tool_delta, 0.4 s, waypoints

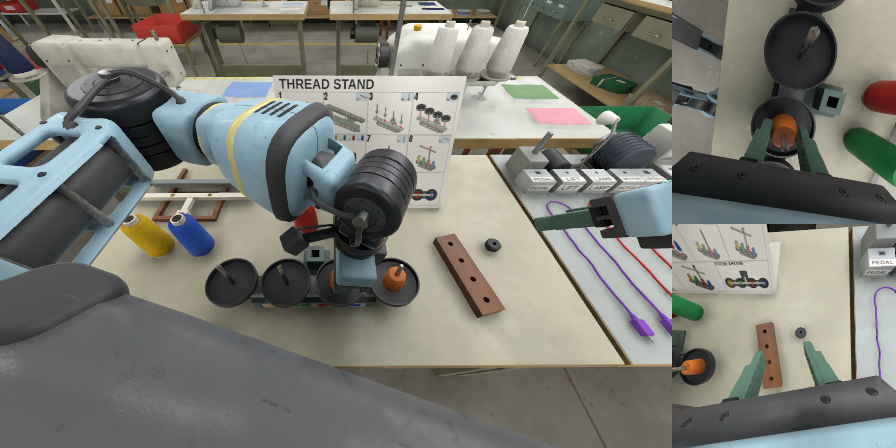R 343 267 210, -14 87 48, 96 0 27, 52. L 7 371 165, -17 99 0, 0 0 100, 34. Base. Head 17 53. Camera 1220, 0 80 60, 100 0 0

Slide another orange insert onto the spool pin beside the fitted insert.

R500500500500500500500 L500500504500500499487
